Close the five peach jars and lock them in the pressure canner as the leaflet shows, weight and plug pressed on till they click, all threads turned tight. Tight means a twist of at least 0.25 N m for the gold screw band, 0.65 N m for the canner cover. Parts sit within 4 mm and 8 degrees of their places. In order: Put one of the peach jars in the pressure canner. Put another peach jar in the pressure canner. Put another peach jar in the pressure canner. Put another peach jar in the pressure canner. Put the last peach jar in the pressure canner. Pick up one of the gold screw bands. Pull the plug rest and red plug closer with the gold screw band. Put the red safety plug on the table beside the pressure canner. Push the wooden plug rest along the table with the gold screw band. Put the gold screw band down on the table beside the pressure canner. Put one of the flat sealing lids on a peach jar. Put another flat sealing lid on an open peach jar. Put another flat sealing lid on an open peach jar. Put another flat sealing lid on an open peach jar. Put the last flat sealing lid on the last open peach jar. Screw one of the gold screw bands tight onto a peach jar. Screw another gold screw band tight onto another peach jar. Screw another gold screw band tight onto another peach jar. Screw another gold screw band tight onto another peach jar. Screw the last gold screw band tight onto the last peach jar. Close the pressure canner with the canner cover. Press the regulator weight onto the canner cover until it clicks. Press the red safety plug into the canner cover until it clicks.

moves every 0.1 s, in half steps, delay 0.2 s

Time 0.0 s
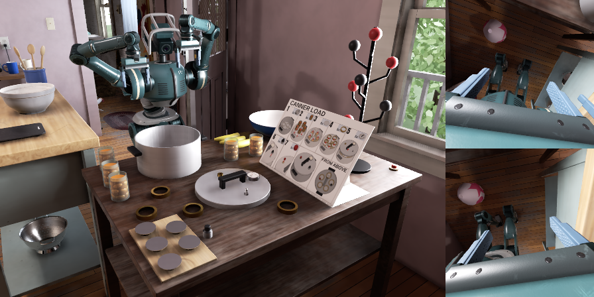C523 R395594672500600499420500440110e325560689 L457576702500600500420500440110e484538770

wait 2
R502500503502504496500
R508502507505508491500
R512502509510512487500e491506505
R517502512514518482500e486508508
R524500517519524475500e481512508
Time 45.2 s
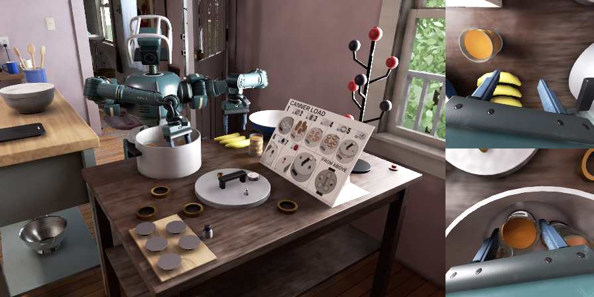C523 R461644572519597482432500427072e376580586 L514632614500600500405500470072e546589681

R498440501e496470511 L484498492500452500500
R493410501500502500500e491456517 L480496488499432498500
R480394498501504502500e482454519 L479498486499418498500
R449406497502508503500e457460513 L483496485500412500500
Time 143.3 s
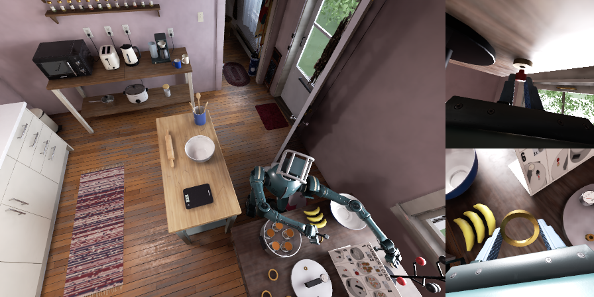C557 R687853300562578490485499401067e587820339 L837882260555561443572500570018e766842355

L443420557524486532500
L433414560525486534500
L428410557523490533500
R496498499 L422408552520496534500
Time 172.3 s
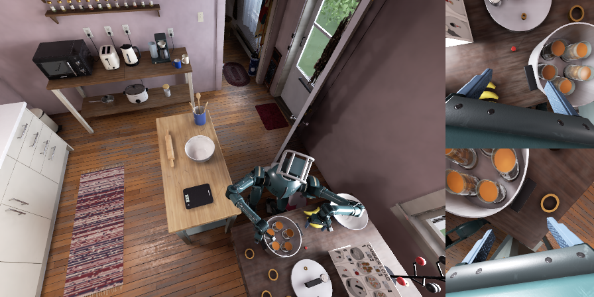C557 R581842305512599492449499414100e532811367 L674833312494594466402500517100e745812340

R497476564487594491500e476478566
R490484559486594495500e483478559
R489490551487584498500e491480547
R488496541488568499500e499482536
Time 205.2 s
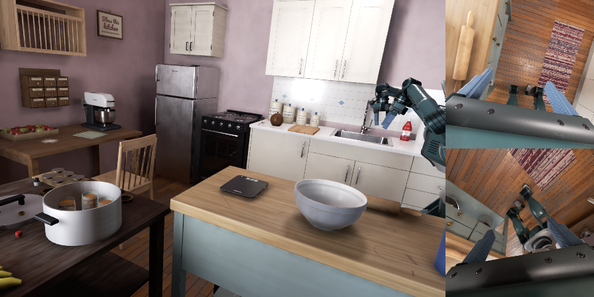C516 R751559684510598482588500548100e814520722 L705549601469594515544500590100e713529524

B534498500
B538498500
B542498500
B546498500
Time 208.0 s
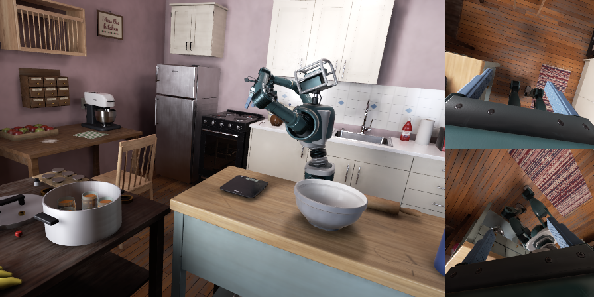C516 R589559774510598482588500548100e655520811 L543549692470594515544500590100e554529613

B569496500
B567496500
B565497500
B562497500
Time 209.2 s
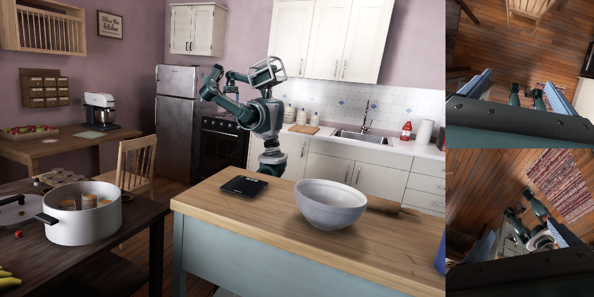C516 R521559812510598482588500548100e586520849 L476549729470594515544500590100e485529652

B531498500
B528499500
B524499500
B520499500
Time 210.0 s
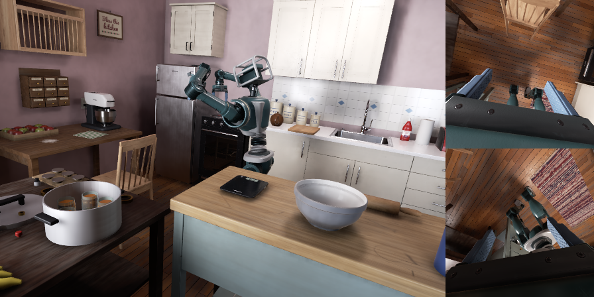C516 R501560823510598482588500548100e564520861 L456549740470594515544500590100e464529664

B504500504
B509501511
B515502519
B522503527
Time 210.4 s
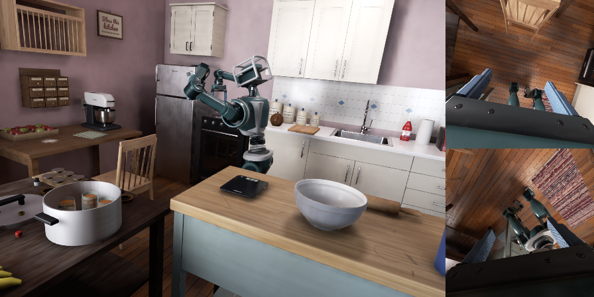C516 R499559823510598482587500549100e562520863 L455549740469594515544500590100e462529664

B528503534
B533504542
B538505549
B543506554
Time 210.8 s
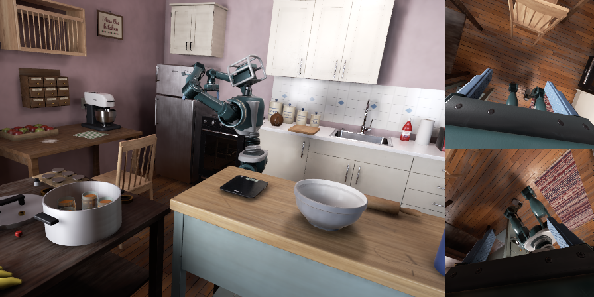C516 R483559821512598483583500556100e545520865 L446549734468594512536500593100e460529660

B548507560
B552508566
B555509570
B558510574
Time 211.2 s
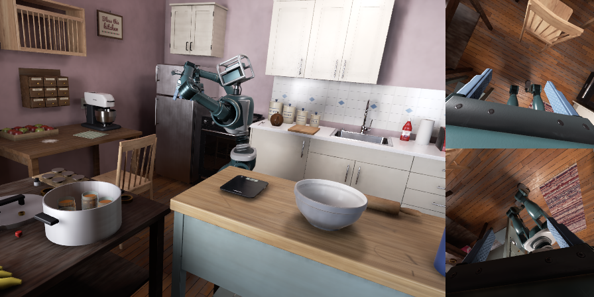C516 R452559812514598485572500569100e508520866 L430549720466594507520500598100e457529650

B561511578
B563511581
B565511583
B566511585
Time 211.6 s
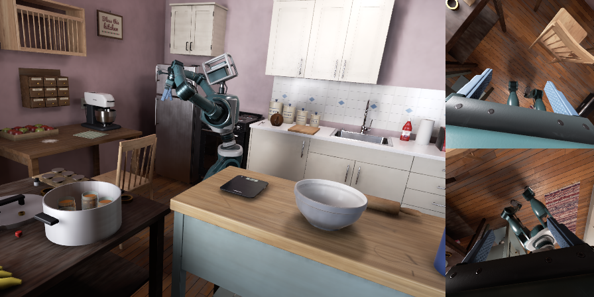C516 R414559792517598489555500583100e458520857 L413549698466594499497500600100e455529636

B567511585
B567512585
B566512584
B565511583
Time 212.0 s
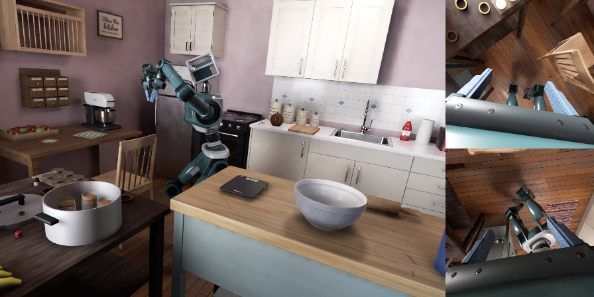C516 R378559761520598493532500595100e405520835 L401549669467594491472500596100e457529619

B563511581
B561510578
B558510574
B555509570
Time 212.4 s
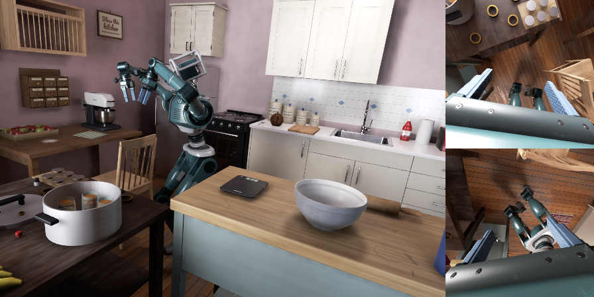C516 R352560722521598498508500600100e359520800 L396549639470594483450500587100e463529604

B552508565
B547507560
B543506555
B537505548
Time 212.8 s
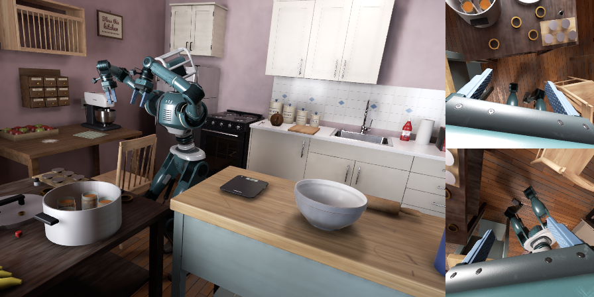C516 R338560686521598503488500599100e328520763 L398549613474594478433500575100e470529592

B532504541
B526503533
B521502527
B515502519
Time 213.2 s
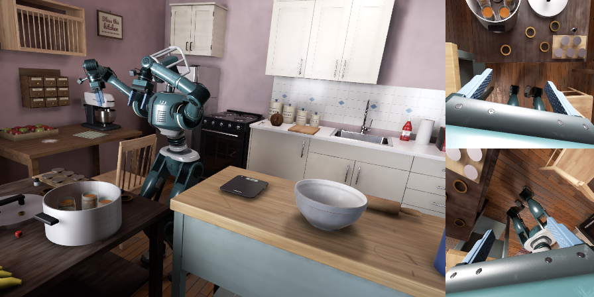C516 R333560660520598506475500597100e311520733 L402549596478594474424500565100e477529586

B509501511
hold
hold
R479520509499486504500 L486520512502488498476
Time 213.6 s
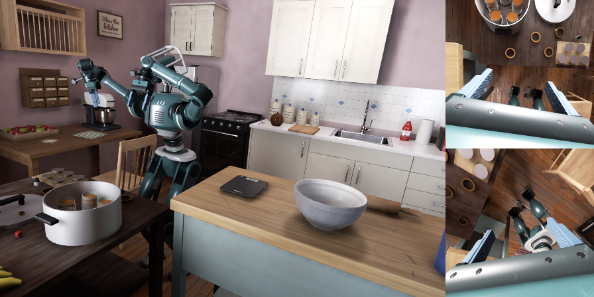C516 R332560651520598507470500595100e306520720 L404549590479594473421500561100e480529583

R456544517495472509500 L471546521504476497500
R431568525494460511500 L454570531507464495500
R418580531492452513500 L446582541509456495500
R416584531490448514500e479554550 L440586546510452496500e415492497
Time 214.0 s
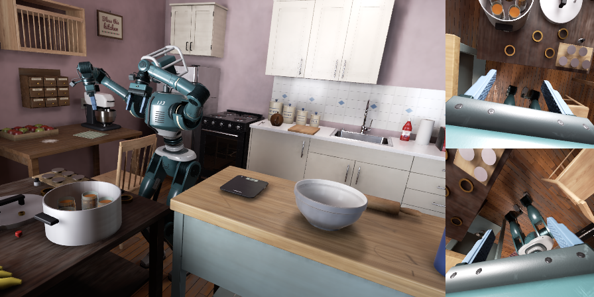C516 R326566654515599507457500590100e304523722 L400556594483595473414500551082e476528583

R419580529488448514500e484552553 L440588546510452498500e413496499
R435564522490456512500e489546546 L440588546510452498500e409504502
R454546515491470507500e493534533 L440590546510452498500e408514504
R475526508496484503500 L440590546510450500500e410522506
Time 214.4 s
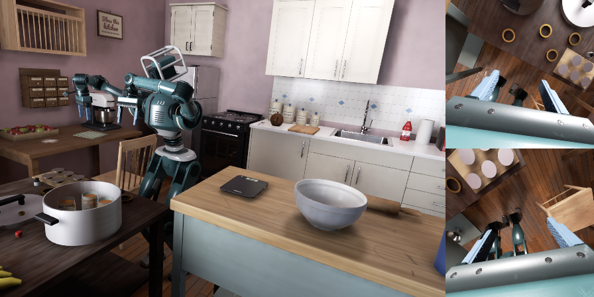C516 R308583660503600503428500569100e299535732 L387574603495597476402500519076e459527582

L440588546510450502500e414528509
L440588546510452502500e417534513
L438588544511452504500
L436588546511452504500
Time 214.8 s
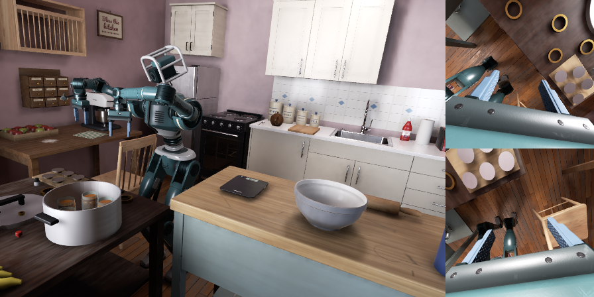C516 R304587662500600500421500561100e298540736 L375593613503598483402500483076e439531583

L436588546509452507500
L436588546509452507500
L436588544509450507500
L436584542507452507500
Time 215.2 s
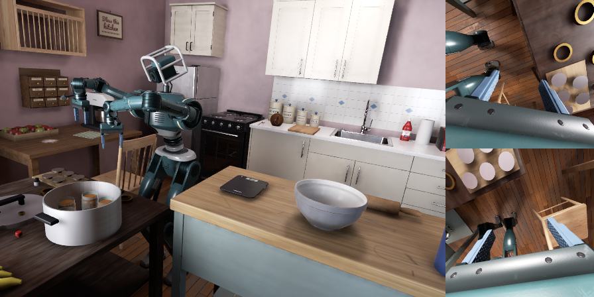C516 R304587662500600500421500561100e298539736 L361612623505600492414500449076e422541588

L440580542507454509500
L451566534505464507500
L463548524503474506500
L479524511501486504500
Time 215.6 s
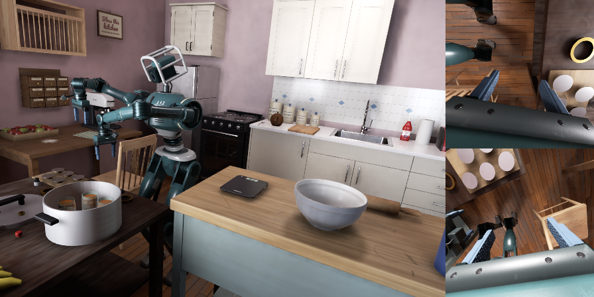C516 R304587662500600500421500561100e299539736 L348630632502600499436501423076e409553594

hold
hold
hold
hold
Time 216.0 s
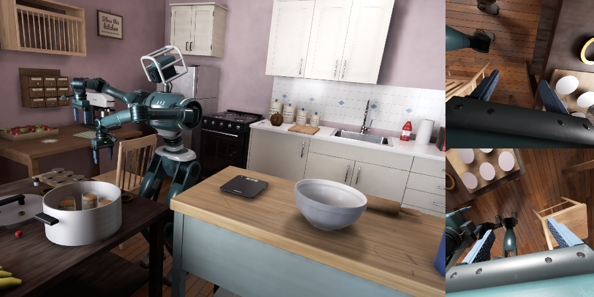C516 R304587662500600500421500561100e299539736 L345635635500600500443500418076e405557598

hold
L500500498
R500500498
L500500498
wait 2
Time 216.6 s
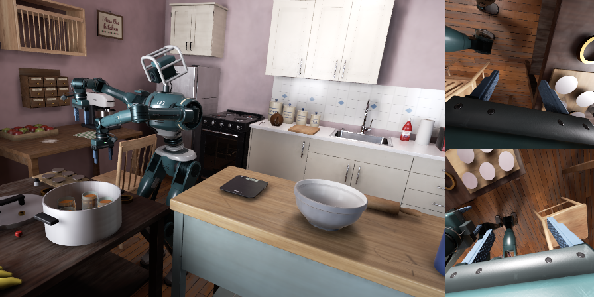C516 R304587662500600500421500561100e298539736 L345635634500600500443500418076e406557597

hold
B504499500
B514496496
B528492491
R496504499500500500500 B542487486
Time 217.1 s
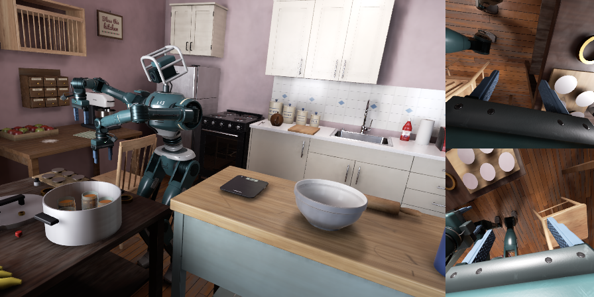C516 R303587661500600500421500561100e298539736 L344634634500600500443500418076e405557597

B552484483
R498502498 B556482481
B556483481
B551484483
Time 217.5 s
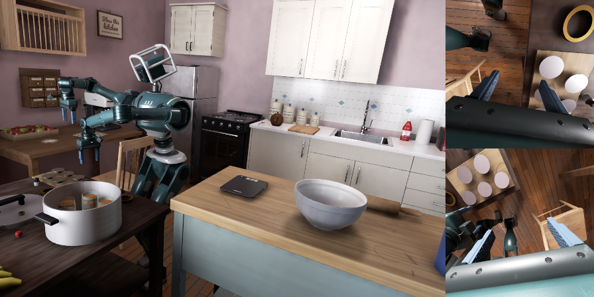C516 R286587655500600500424500564100e286539731 L325635626500600500439500421076e388557588

B542487486
B530491490
B516495494
hold
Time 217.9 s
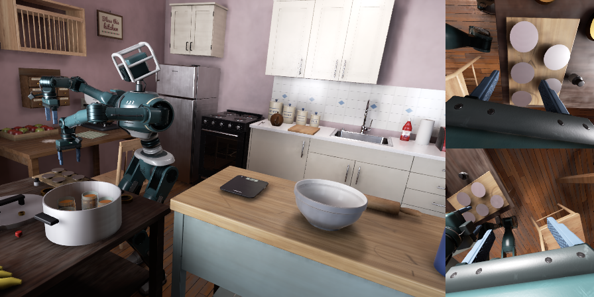C516 R266588649500600500427500568100e269539725 L304635618500600500435500424076e364557577

hold
hold
hold
hold
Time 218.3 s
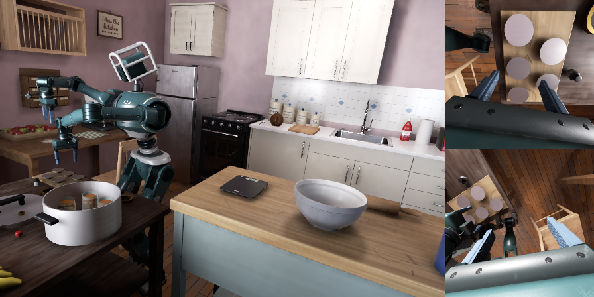C516 R264587649500600500427500568100e266539724 L302635618500600500435500424076e359557575

hold
L500504500
L498528502
L499554504
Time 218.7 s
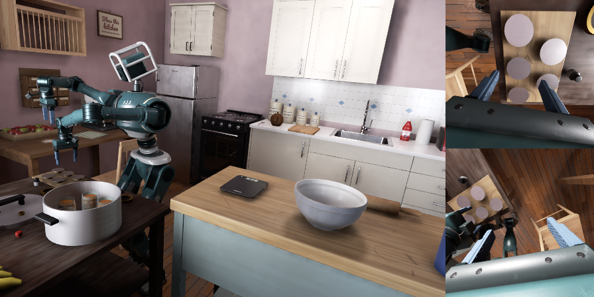C516 R264587649500600500427500568100e266539724 L302635618500600500435500424076e359557575

L499566506
L499564504
L498546502
L500526500
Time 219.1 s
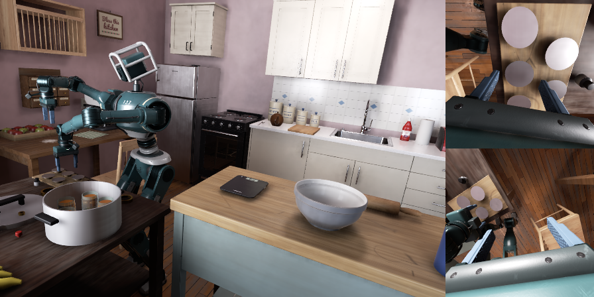C516 R264587649500600500427500568100e266539724 L302646619500600500435500424076e358563577

hold
L500502500
hold
L500500500500500500475
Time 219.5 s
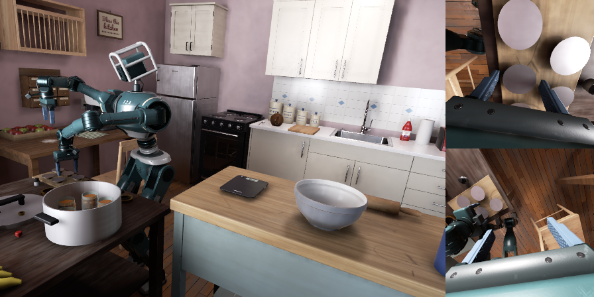C516 R264587649500600500427500568100e266539724 L302651619500600500435500424076e357567578

hold
hold
hold
hold
hold
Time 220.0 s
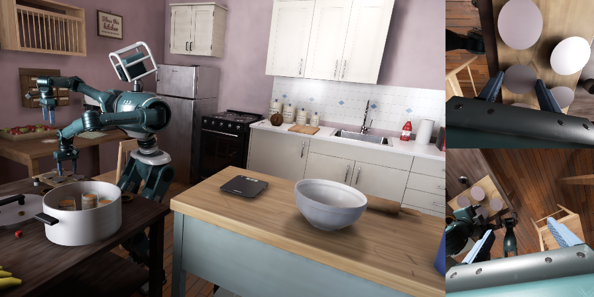C516 R264587649500600500427500568100e266539724 L302651619500600500435500424060e357567578

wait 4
L500500502
hold
hold
hold
L500488500
L504474497500498500500
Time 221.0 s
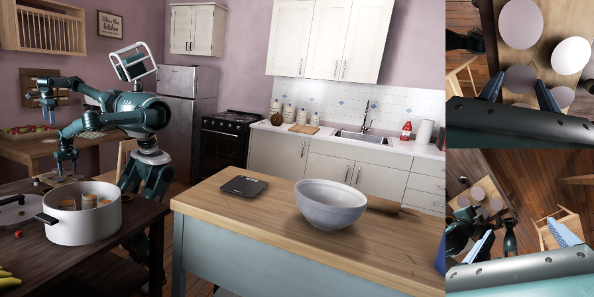C516 R264587649500600500427500568100e266539724 L302651619500600500435500424060e357567578

L519466479500488500500
L536464458500478500500
L553456437502466500500
L565446425502458500500
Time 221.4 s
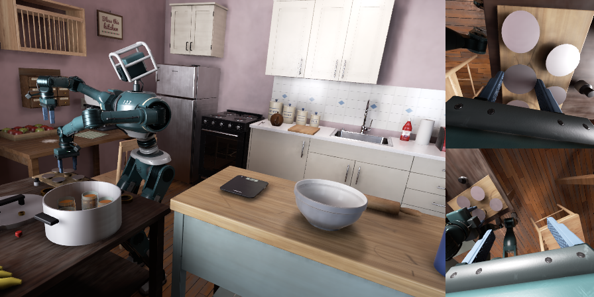C516 R264587649500600500427500568100e266539724 L304645616500600499439500420060e359564576

L570442418500454498500
L572442418500454498500
L572442416500454498500e595452449
L572444414500454498500e600454456
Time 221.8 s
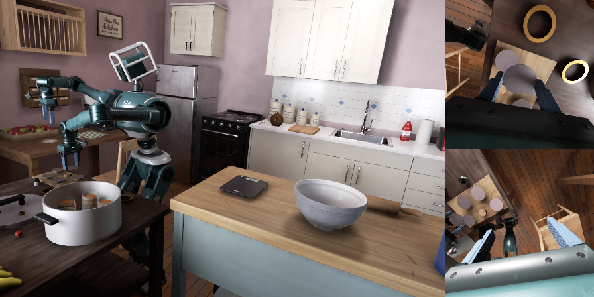C516 R264587649500600500427500568100e266539724 L318634600500600500466500406060e374555561

L573450412500454498500e604464464
L573456410500452498500
L573462408500452498500
L572466406500450498500
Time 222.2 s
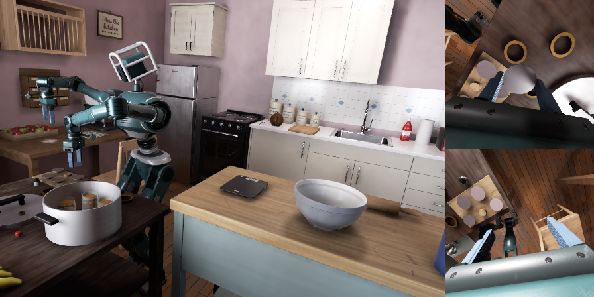C516 R264587649500600500427500568100e266539724 L333623582500600500500500400060e395546551

L574474403500450498500
L574482401500450498500e597502497
L573488399498450500500e590502504
L571494398498450500500
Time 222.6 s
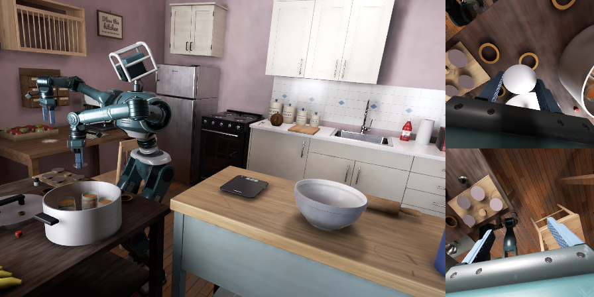C516 R264587649500600500427500568100e266539724 L349616561500600501536501407060e418544547

L571498398500450498500
L571500398500450498500
L569502400498452498500
L566506407498454498500
